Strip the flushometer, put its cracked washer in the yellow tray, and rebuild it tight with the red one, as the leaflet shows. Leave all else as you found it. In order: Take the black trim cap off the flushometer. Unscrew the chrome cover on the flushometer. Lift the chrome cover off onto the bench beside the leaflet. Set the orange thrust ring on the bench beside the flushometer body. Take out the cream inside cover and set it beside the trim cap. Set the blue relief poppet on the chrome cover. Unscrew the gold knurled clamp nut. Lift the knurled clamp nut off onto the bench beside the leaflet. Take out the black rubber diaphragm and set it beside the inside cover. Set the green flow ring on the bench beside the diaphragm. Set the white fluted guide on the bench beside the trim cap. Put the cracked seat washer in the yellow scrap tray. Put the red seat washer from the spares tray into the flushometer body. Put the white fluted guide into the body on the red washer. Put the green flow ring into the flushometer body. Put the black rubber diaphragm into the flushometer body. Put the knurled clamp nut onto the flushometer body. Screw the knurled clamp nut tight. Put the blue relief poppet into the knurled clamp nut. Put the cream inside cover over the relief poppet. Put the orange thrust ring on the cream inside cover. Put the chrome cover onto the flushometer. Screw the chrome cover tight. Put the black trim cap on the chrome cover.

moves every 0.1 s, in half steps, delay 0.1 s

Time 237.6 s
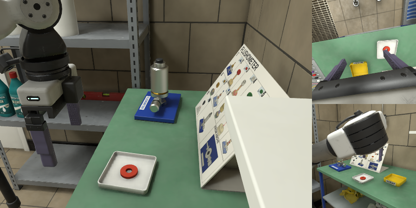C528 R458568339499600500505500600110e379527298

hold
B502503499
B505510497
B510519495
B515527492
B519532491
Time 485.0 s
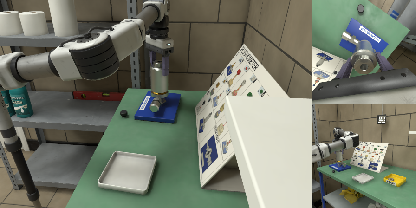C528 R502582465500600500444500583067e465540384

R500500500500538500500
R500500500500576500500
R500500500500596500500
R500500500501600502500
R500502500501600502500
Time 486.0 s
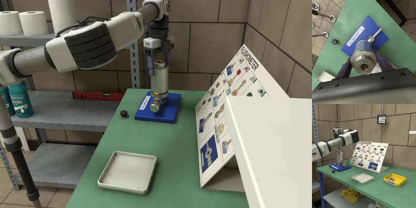C528 R502582465500600499578501563067e464534384

R500502500503600501500
R500502500502600499500
R500502500502600499500
R500502500502600499500
R500502500502590499500
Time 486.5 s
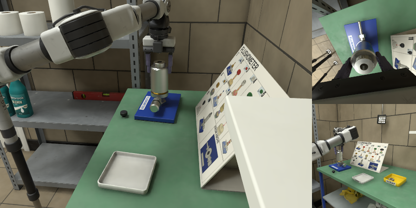C528 R502582465499600499597500475067e462528384

R500502500502580499500e502508496
R500502500502568499500
R500502500500556500500e501506497
R500502500500546500500
R500502500500540500500
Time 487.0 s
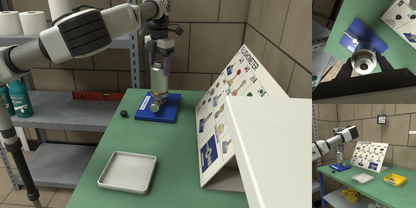C528 R502582465500600500563500422067e462528384

R500502500500532500500
R500502500500526500500
R500500500500522500500
hold
hold
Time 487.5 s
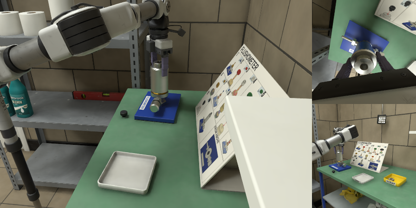C528 R502583465500600500547500412067e461527384

R500500500500508500517
hold
hold
hold
hold
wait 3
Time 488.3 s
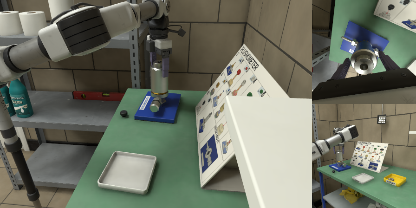C528 R502583465500600500544500410084e461526384

R500482500
R500462500
R498448501
R496444500500498500464
R488448496500490500500e498494497
